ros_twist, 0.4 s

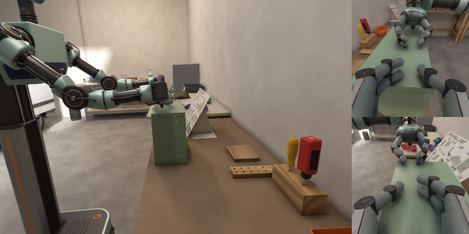R 620 -37 270, 4 94 -34, 100 -1 8, 21, tips 0 -20 145, 12 19 147, -12 19 146. L 625 68 270, 3 -94 -34, -100 0 -8, 22, tips 0 20 146, 12 -19 147, -12 -19 146. Base. Camera 608 -1079 458, 7 96 -25, 100 -9 -4

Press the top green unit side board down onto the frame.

right_twist: {linear: {x: 0.000, y: 0.000, z: -0.008}, angular: {x: 0.00, y: 0.00, z: 0.00}}
right_gripper: {position: 0.020}
right_thumb: {thumb_x: 0.000, thumb_y: 0.000, thumb_z: 0.000}
right_index: {index_x: 0.000, index_y: 0.000, index_z: 0.000}
right_middle: {middle_x: 0.000, middle_y: 0.000, middle_z: 0.000}
left_twist: {linear: {x: 0.000, y: -0.001, z: 0.000}, angular: {x: 0.00, y: 0.00, z: 0.00}}
left_gripper: {position: 0.021}
left_thumb: {thumb_x: 0.000, thumb_y: 0.000, thumb_z: 0.000}
left_index: {index_x: 0.000, index_y: 0.000, index_z: 0.000}
left_middle: {middle_x: 0.000, middle_y: 0.001, middle_z: 0.003}
cmd_vel: {linear: {x: 0.000, y: 0.000}, angular: {z: 0.000}}
